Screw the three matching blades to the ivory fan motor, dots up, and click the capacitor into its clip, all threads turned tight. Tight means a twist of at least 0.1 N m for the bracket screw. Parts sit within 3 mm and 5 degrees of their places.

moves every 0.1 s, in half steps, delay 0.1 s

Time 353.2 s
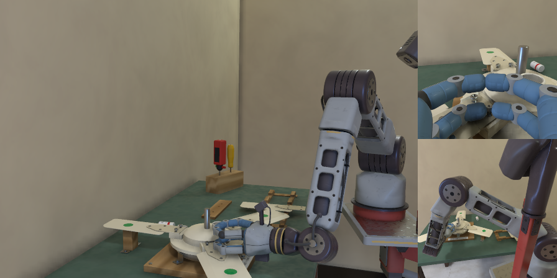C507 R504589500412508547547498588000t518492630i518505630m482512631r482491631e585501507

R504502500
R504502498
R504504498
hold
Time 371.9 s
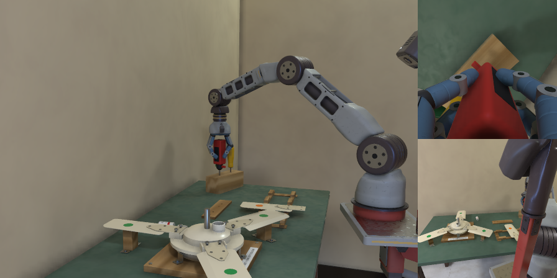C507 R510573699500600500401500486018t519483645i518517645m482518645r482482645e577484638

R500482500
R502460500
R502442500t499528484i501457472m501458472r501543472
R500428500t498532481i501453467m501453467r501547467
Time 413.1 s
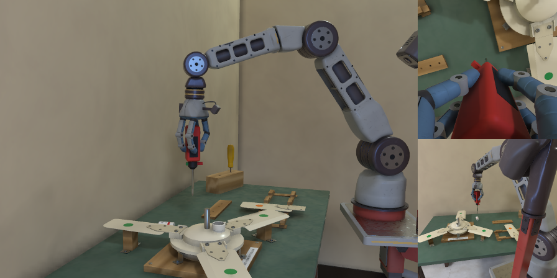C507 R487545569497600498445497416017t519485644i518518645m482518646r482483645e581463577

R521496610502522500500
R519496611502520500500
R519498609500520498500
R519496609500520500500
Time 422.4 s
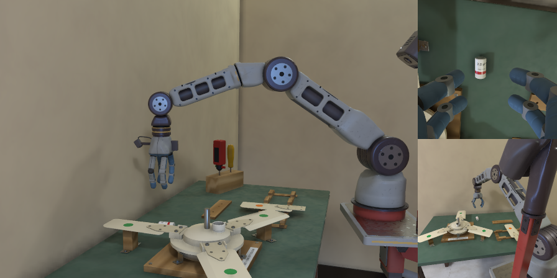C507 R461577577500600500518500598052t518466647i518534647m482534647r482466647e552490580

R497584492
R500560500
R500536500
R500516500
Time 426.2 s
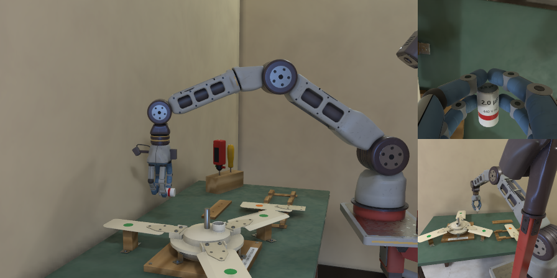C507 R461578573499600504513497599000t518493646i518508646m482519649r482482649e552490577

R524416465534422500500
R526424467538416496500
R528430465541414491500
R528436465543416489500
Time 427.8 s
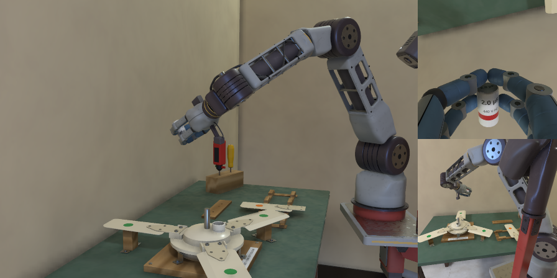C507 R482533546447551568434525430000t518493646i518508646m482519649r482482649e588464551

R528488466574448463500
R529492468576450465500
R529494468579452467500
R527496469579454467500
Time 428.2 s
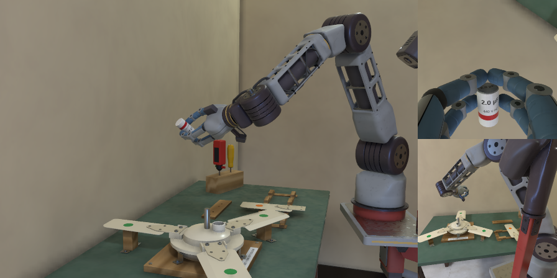C507 R488530539430530565476576440000t518493646i518508646m482519649r482482649e595461548

R527502471581456468500
R529504470583458470500
R529508470583462472500
R527514469586462476500
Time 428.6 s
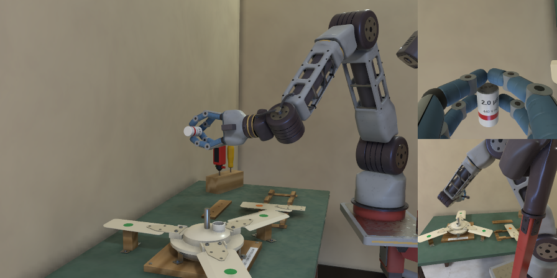C507 R493529532415513551511599493000t518493646i518508646m482519649r482482649e600459548

R525520471586464478500
R527524471586466480500
R527530471586466482500
R527536471587468486500
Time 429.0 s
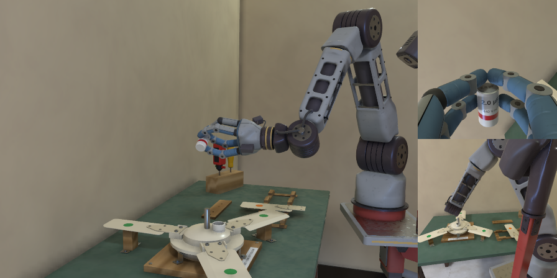C507 R499533525405502531520580557000t518493646i518508646m482519649r482482649e602459548

R527542471585468488500
R525550473581470490500
R522562477570474494500
R516578480556480495500
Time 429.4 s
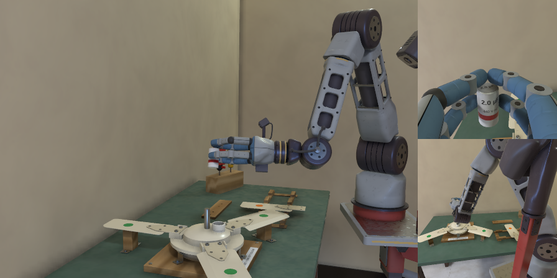C507 R504542518400500507507528596000t518493646i518508646m482519649r482482649e601460546

R509590489532488496500
R502600496514494498500
R500594498
R500580500
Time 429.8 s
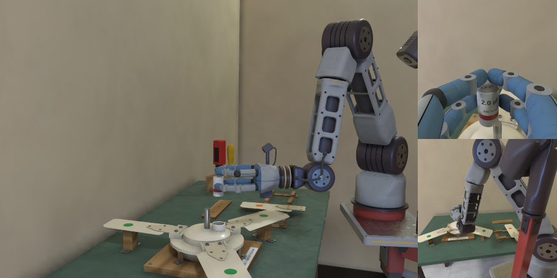C507 R506560515400502497497500600000t518493646i518508646m482519649r482482649e590469537

R500554500
R500532500
R500514500
hold
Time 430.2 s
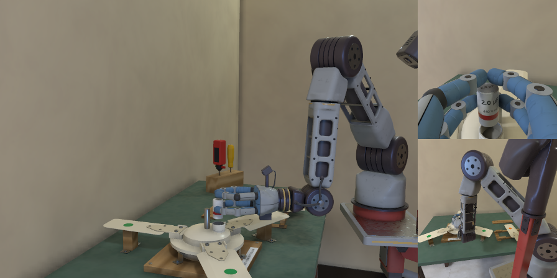C507 R506573515400501497497500600000t518493646i518508646m482519649r482482649e583479530

hold
hold
R500504502
R500510504
R500516504
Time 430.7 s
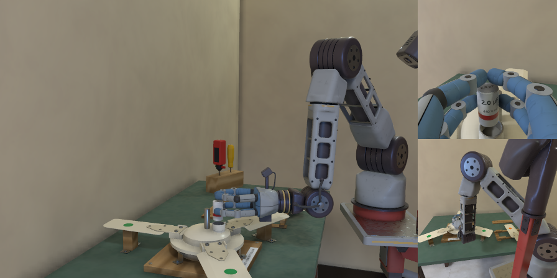C507 R506574515400501497497500600000t518493646i518508646m482519649r482482649e582480529

R500520502
R500518502
R500514500
R500512500
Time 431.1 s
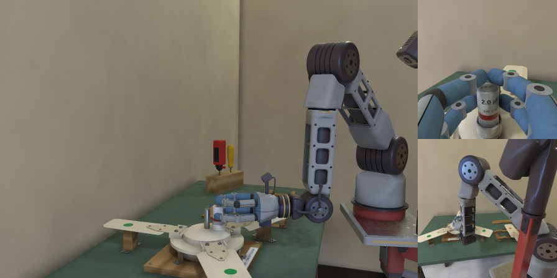C507 R507577516400501497497500600000t518493646i518508646m482519649r482482649e580483528

R500510500
R500506500498498498500
hold
R500502500500500500500
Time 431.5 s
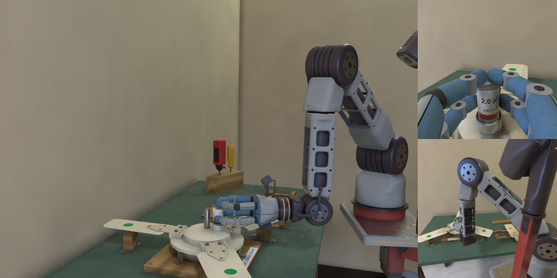C507 R506579516400501496496501600000t518493646i518508646m482519649r482482649e579484527

hold
Rm500510500r500490500
hold
Rm500510500r500490500
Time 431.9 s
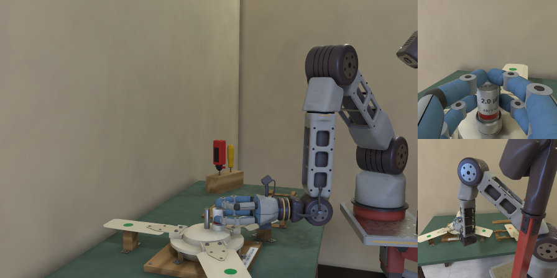C507 R506579516400501496496501600000t518493646i518508646m482520649r482481649e579484527

Rm500509499r500491499
R500500500
Rm500503498r500496498
hold
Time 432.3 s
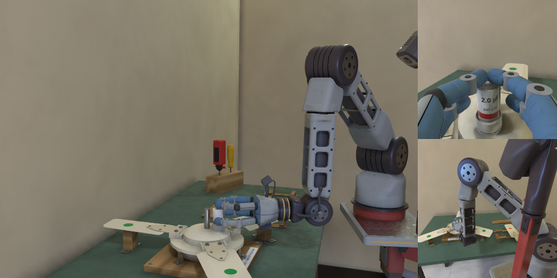C507 R507579516400501496496501600000t518493646i518508646m482532648r482469648e579484527

hold
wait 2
R500504500
R500510500
R500514500
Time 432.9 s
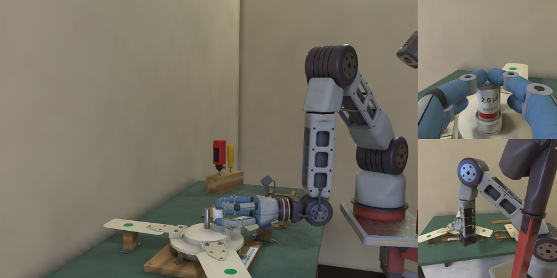C507 R507580516400501496496501600000t518493646i518508646m482533647r482467647e579485527

R500516500
R500516500i500498499
R500518500t500501499i500497499
R500522500t500502499i500495498
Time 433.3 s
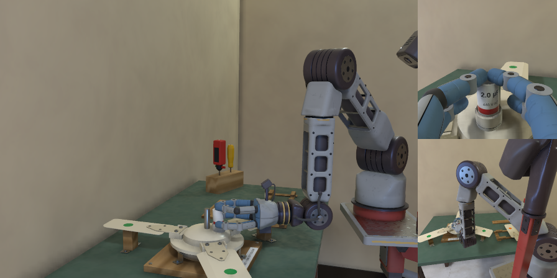C507 R506582516400501496496501600000t519493646i518508646m482533647r482467647e577487525

R500524500i500494497
R500522500t499502499i500493497
R500522500t498502499i500492497
hold
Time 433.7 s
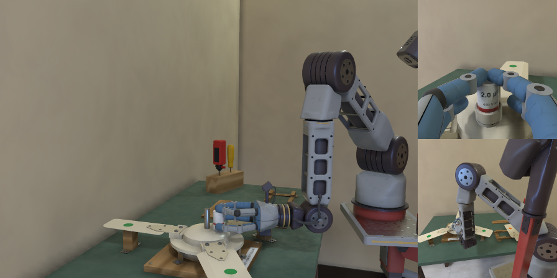C507 R507583516400500497497501600000t519494645i518507646m482533647r482467647e577489524

hold
R498518500t499500500i500499500
R498512500t500501500
R498500500t500499500i500501500
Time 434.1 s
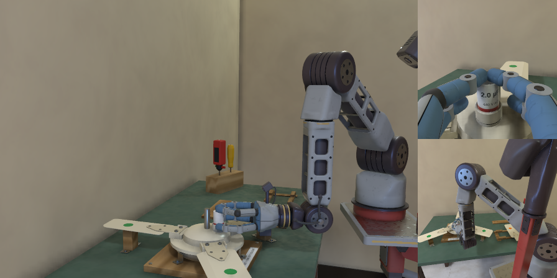C507 R507583516400500497497501600000t519494645i518507646m482533647r482467647e577489524

R498486500m500501500r500499500
R498468500t500499500i500501500m500502500r500498500
R500450502t500494500i500506500m500504500r500496500
R506436501t500487501i500513501m500507500r500494500
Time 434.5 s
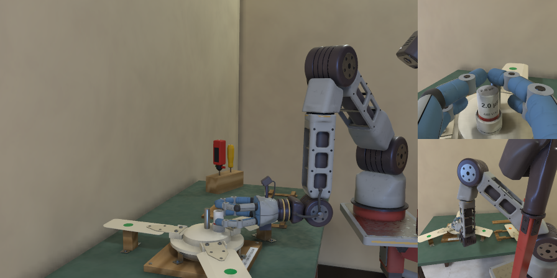C507 R507578516400501496496500600000t519492646i518508646m482534647r482466647e579485527

R514428500t500482501i500518501m500509500r500491500
R526422501t500482501i500518501m500511500r500489500
R532422502t500485500i500516500m500511500r500488500
R528438501t499487500i500514500m500512500r500488500
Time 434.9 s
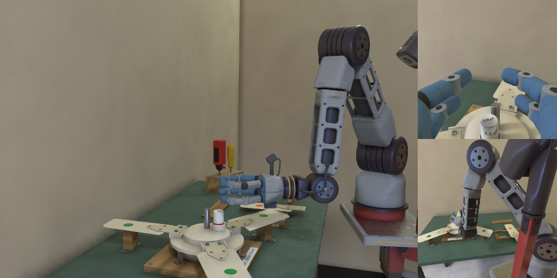C507 R511563516400502496496501600039t519472647i518527647m482544647r482456647e589472534

R520458502t499489500i500512500m500512500r500489500
R510480499t500491500i500510500r500492500
Rm500504500
Rm500500499r500499500
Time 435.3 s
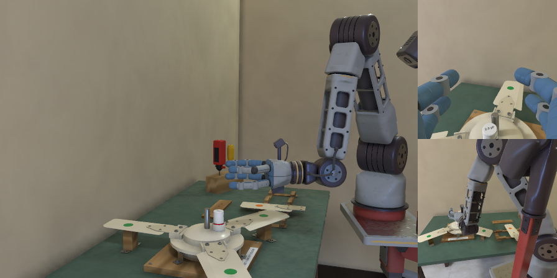C507 R514555516400502496496501600066t518459647i518541647m482557647r482444647e598464540

Rm500498500r500501500
Rm500498500r500503500
Rm500498500
Rm500497500r500503500
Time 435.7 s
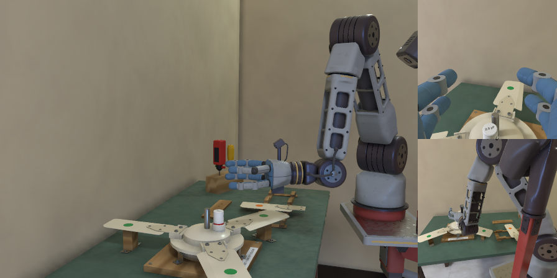C507 R514555516400502496496501600070t519457647i518543647m482555647r482445647e597464540

Rm500497500r500503500
Rm500497500r500503500
Rm500497500r500503500
